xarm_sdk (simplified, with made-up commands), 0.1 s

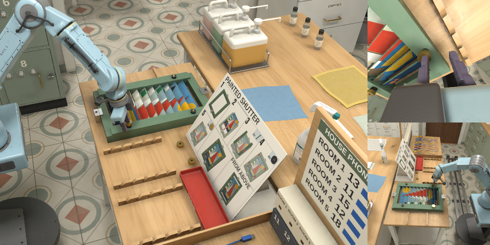R 564 -154 919, 19 -9 -98, -45 -89 0, 37. Base. Camera 331 -1312 1968, 27 69 -67, 93 -36 2
arm.set_servo_cartesian([564.4, -153.8, 918.7, -180.0, -12.0, -26.6])
arm.set_gripper_position(442)
base.move(0.0, 0.0, 0.0)

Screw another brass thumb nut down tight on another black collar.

arm.set_servo_cartesian([574.7, -141.5, 913.7, -180.0, -11.5, -18.4])
